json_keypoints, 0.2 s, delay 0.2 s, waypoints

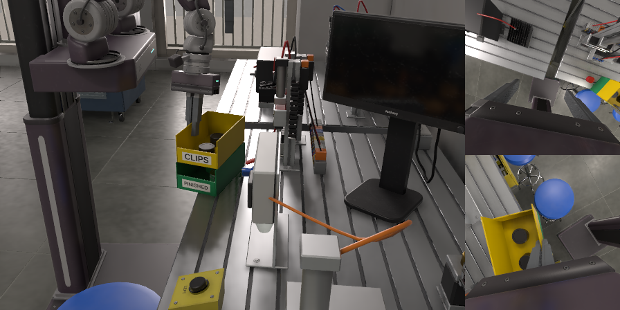R 314 -296 119, -8 -20 -98, -93 36 0, 2. L 400 110 306, 0 0 -100, 0 -100 0, 110. Camera 427 -1397 569, -1 91 -43, 100 1 0
{"right": {"points": [323.2, -271.6, 236.3, 324.3, -299.7, 119.1, 303.4, -291.7, 119.2]}, "left": {"points": [399.6, 110.4, 426.4, 399.6, 45.3, 306.4, 399.5, 175.3, 306.3]}}

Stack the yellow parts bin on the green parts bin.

{"right": {"points": [323.3, -271.3, 236.3, 337.6, -304.5, 119.1, 290.4, -286.7, 119.2]}, "left": {"points": [398.9, 110.9, 426.5, 399.0, 45.8, 306.5, 398.9, 175.8, 306.4]}}
